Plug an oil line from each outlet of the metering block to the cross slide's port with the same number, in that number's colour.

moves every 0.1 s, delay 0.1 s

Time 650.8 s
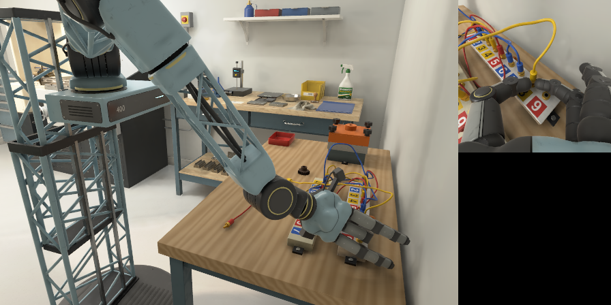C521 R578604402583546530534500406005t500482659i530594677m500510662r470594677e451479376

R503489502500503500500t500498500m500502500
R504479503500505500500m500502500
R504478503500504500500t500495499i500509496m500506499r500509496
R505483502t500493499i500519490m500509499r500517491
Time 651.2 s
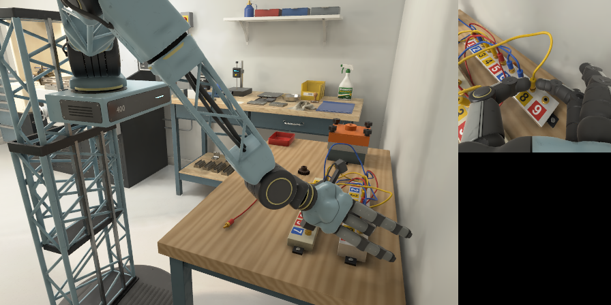C521 R579597403585546526529500404010t500480659i530596676m500513662r470596676e451473377

R504492501t500495499i500520489m500508499r500517491
Rt500498500i500516490m500505499r500516490
Rt500501500i500510492r500514489
Rt500502500i500506495r500511491
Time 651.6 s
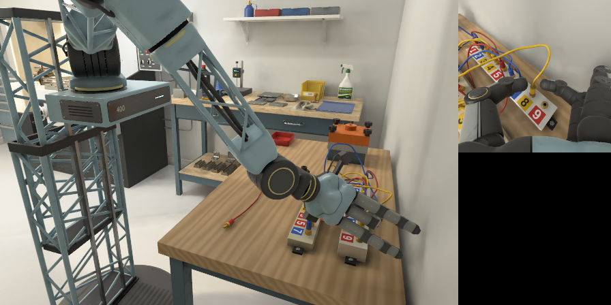C521 R580595403585546525529500404022t500476658i530617664m500520660r470616664e451472378

R500500500t500504500i500508493m500498500r500509493
Rt500506500m500495500
hold
Rt500504500m500495500
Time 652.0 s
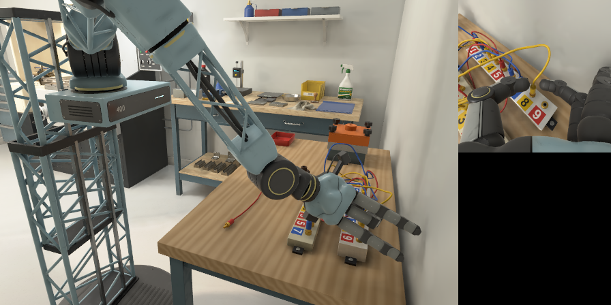C521 R580595403585546525529500404015t500480658i530621660m500518660r470625657e451472378

Rt500503500m500495500
Rt500503500m500495500
Rt500504500m500495500
Rt500504500m500495500
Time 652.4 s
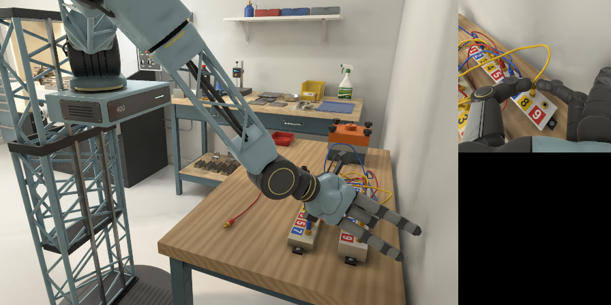C521 R580595403585546525529500404004t500484658i530622659m500511660r470624658e451472378

Rt500504500m500495500
Rt500504500m500496500
Rt500505499m500494499
Rt500505499m500494499
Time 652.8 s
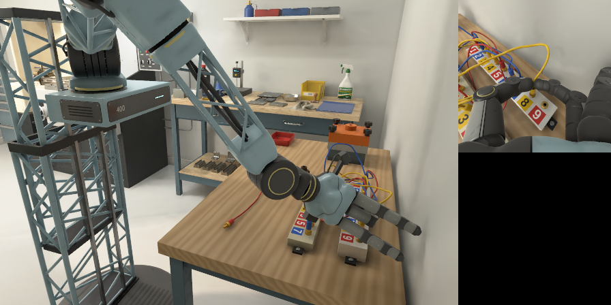C521 R580595403585546525529500404000t500486659i530622659m500509661r470624658e451472378

Rt500504497m500494496r500501499
Rt500511493i500499501m500483489r500498502
Rt500517488i500495504m500474480r500494505
Rt500519487i500492506m500471478r500491507
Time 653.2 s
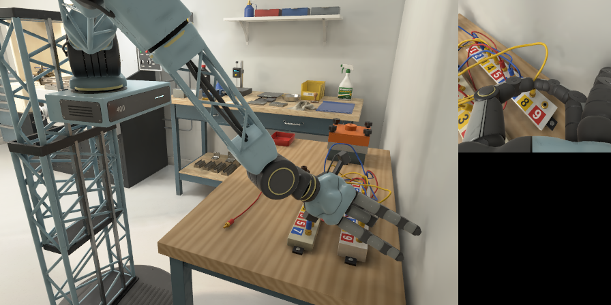C521 R580595403585546525529500404000t500488659i530621660m500507661r470622659e451472378

Ri500491507r500491507
R500503500i500492506r500492506
R500508500i500492505r500492505
R500510500i500494504r500492505e501510497
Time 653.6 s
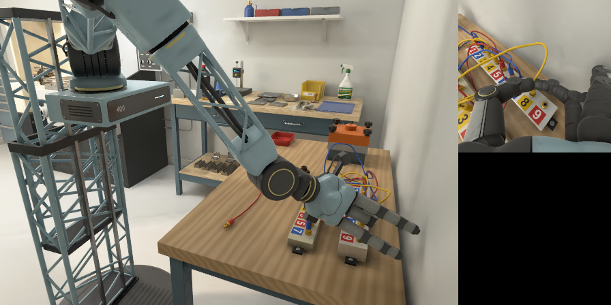C521 R580596403585546526529500404000t500489658i530610669m500507661r470611668e451473378

R500512500i500495503r500493505e501510497
R499514500i500494504r500492505e503511498
R499517500i500495503r500495503e504512498
R500517500r500501499e504513498
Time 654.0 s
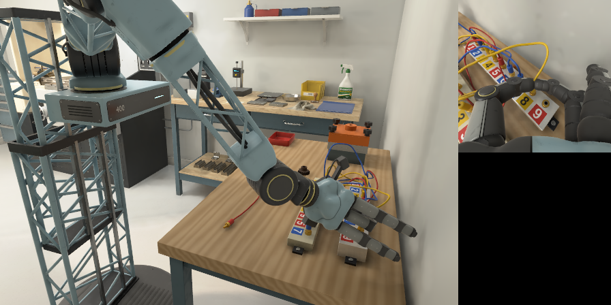C521 R580598404585546526529500404000t500489658i530603673m500507660r470602674e451475377

R500520500i500499500r500501499e504513498
R500520499i500499500r500499500e504513498
R500520499i500498500e503512498
Ri500497501m500473481r500496502e503512498
Ri500496502r500496502
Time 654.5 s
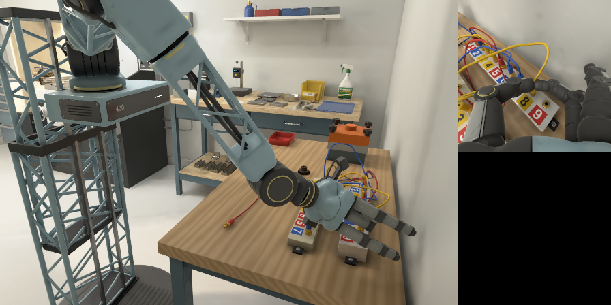C521 R580598404585546526529500404000t500489657i530600674m500506659r470601674e452476377

R500518499t500517490i500496502
R499509499t500510494i500504498m500482488r500505497
R499499499t500497499i500517490m500501497r500516490
R495492498499500500500t500488502m500514501r500522486
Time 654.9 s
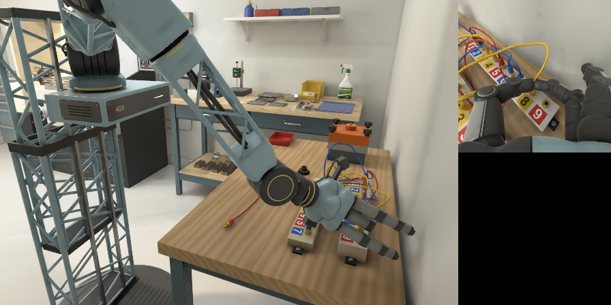C521 R580598403585547525529500404000t500488657i530599674m500507659r470601674e451474377

R490487497t500487501i500516489m500517501r500521485
R487480496t500488501i500515489m500516502
R485475497500501501500t500494500m500507501e483476502
R486471500499503504500t500498500m500501500r500503497
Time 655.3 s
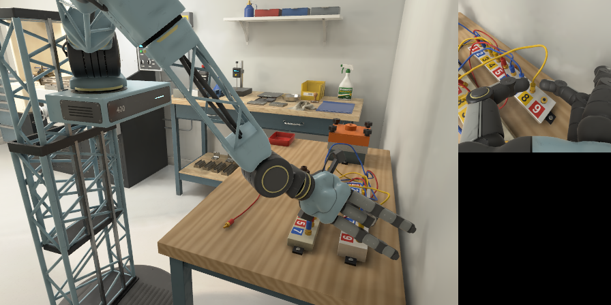C521 R577592402585547525528499404021t500477658i530618663m500521660r470622660e448468378

R488471506498506506500r500503497
R491474514497507508500
R492480520497508510500r500504496
R494485522498508510500
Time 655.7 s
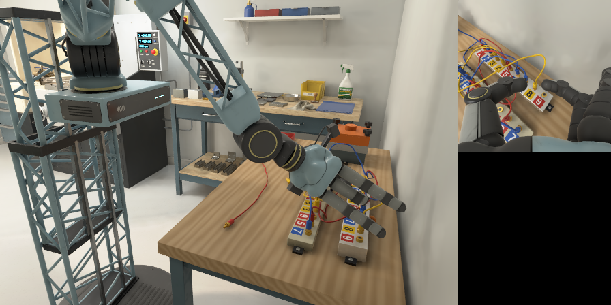C521 R571580404582554517521499402025t500475658i530624657m500523660r470622660e447449387

R495489523498509510500e526459549
R495493523497509510500e526464551
R496495522498508510500e526468553
R497496521498508510500e525472553
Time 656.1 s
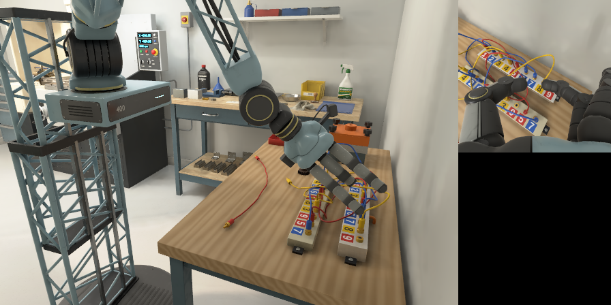C521 R568575415574567504507498400025t500475658i530625657m500523660r470622659e460428413

R497496520498508510500e524475553
R497498518499507509500e521480550
R498498515499506507500
R498499513499506507500
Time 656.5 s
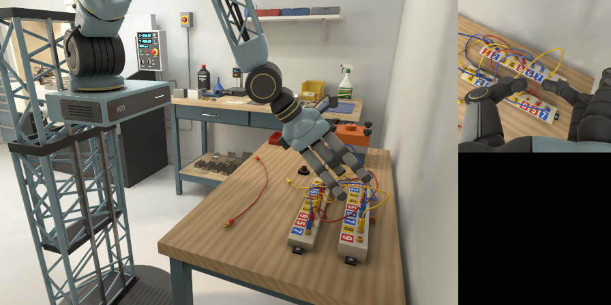C521 R566574423565576496497497400025t500475658i530625657m500523660r470622659e468419432

R498499512499506507500
R499498513499506506500
R499499514500506507500
R498498514500506508500
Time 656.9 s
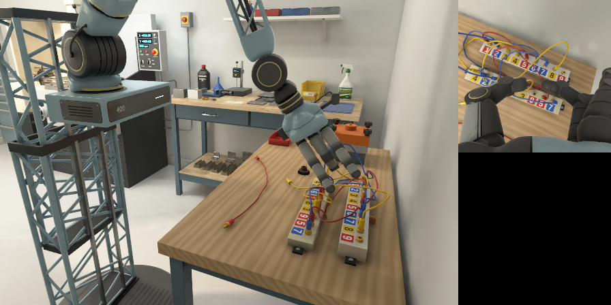C521 R566574428558581490489496401025t500475658i530625657m500523660r470622659e473415450

R498499513500507508500
R498499516500508509500
R498499520501509511500
R497498522501511512500
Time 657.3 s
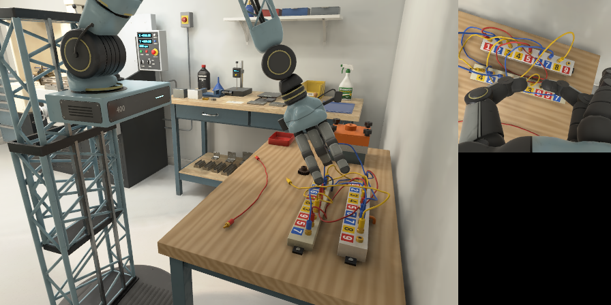C521 R564574435546588485478495402025t500475658i530625657m500523660r470622659e477413466

R497498523502512513500
R498499524503512513500
R497500523503513514500
R496501523504513514500
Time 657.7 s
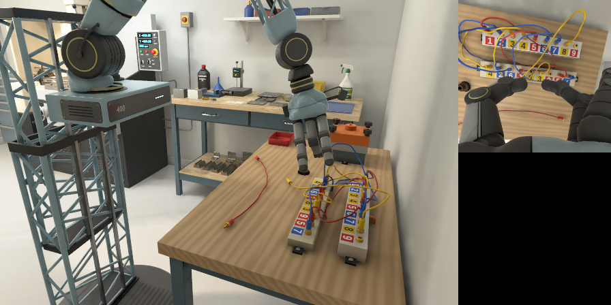C521 R562573445526595483462494408025t500475658i530625657m500523660r470622659e480414476

R497501525505512513500
R497502523506512513500
R497502523506512512500
R497502523507512512500e510513473
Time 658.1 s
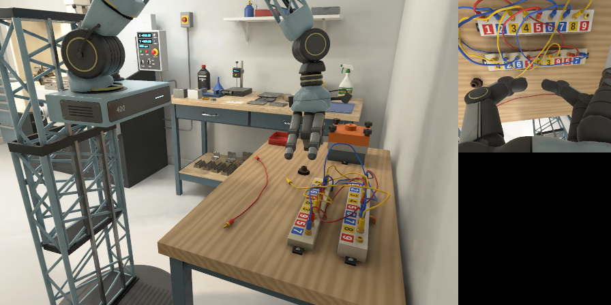C521 R560574455504599487446491416025t500475658i530625657m500523660r470622659e483417473

R496503523507512512500e511515468
R497503520507512510500e510516469
R498503518507510508500e508515473
R498502514506507506500e506513477
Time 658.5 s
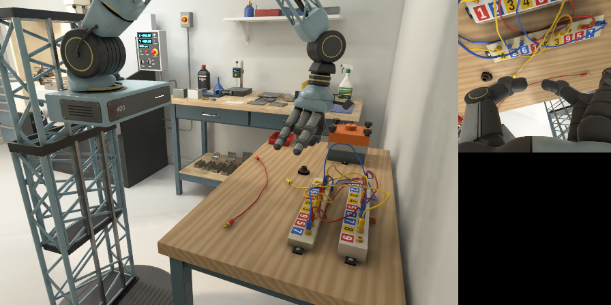C521 R559574464489599495435489425025t500475658i530625657m500523660r470622659e486422464

Re503509483
R500501501
hold
hold
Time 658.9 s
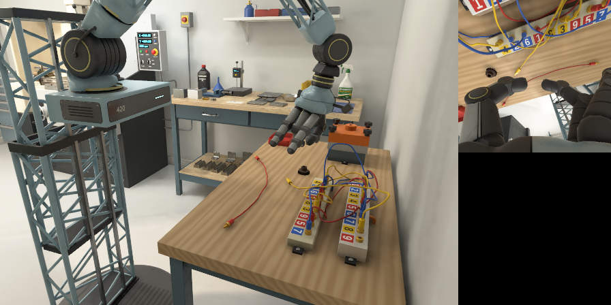C521 R558575468484599501431489429025t500475658i530625657m500523660r470622659e488425457

hold
hold
hold
R500492501e496499491
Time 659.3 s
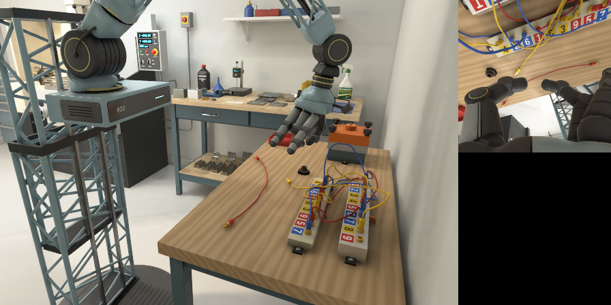C521 R558575468484599501431489428025t500475658i530625657m500523660r470622659e488425457

R499485501e492497485
R498485504501502501500e493497488
R498491509502505502500e497500492
R499502512503508503500e504508488
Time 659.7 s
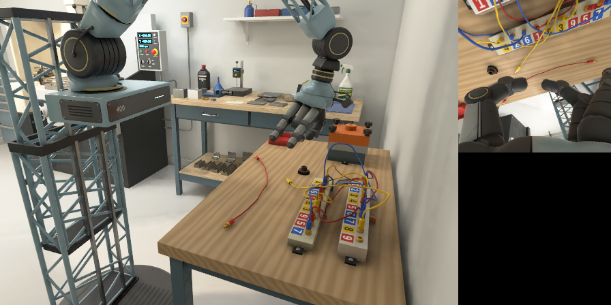C521 R557570469483598502429489430025t500475658i530625657m500523660r470622659e485424452

R498513513504511504500e509517482
R497519512505513505500e511522477
R497520513506515505500e510524474
R497518512506516505500e508525472
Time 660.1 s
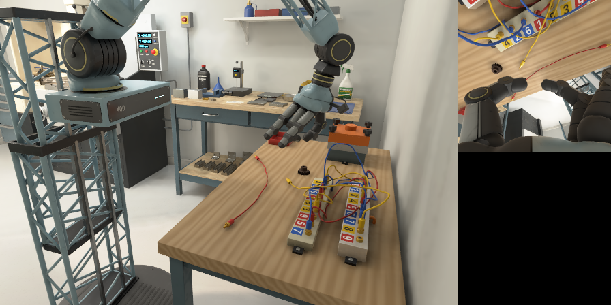C521 R556575474478597510421488440025t500475658i530625657m500523660r470622659e488430446

R497517511507516505500e505525471
R497517510507516504500e503525469
R497517511507515504500e501525468
R497517511507515503500e500526468
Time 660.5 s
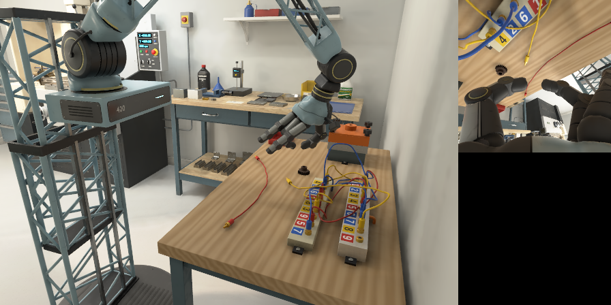C521 R555583480475593526408486462025t500475658i530625657m500523660r470622659e491443431

R497518511508516503500e497527467
R496519511508516503500e495529465
R496520511508516502500e494530466
R496521511507514501500e494530468
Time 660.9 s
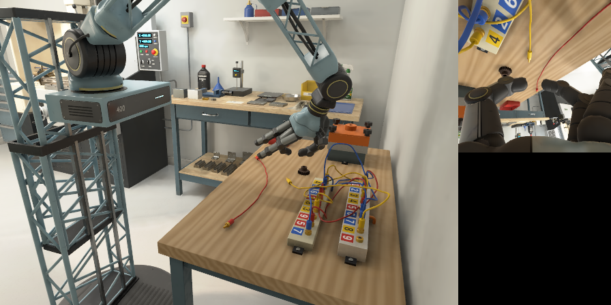C521 R554591485479588542403485483025t500475658i530625657m500523660r470622659e490455417

R496521509506512501500e494531471
R498520507504508500500e496530476
R499518503503504500500e497527481
R499510502e497518487
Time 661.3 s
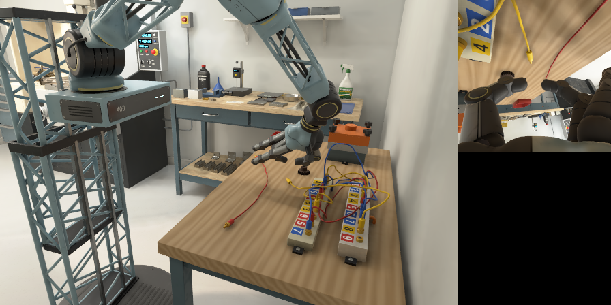C521 R553600489485585551401484497025t500475658i530625657m500523660r470622659e488468407

Re497511491
R500500500
hold
hold
